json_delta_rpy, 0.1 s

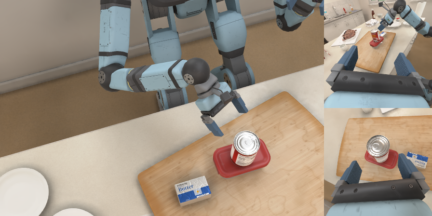R 707 -134 1149, 68 35 -64, 46 -89 0, 94. L 457 200 1244, 63 -76 -14, -75 -57 -33, 94. Camera 1203 -409 2192, -50 9 -86, 28 96 -7

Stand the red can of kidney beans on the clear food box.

{"right": {"position": {"x": -9.8, "y": -4.4, "z": 11.5}}}
